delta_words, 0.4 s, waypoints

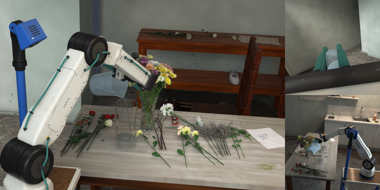R -139 612 1930, -80 -14 58, 58 0 81, 22. Camera 1000, 1 37 93, 100 -3 0

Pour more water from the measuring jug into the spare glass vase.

R left 2 down 1 away 1 tipnear 1 tipright 1 close 22
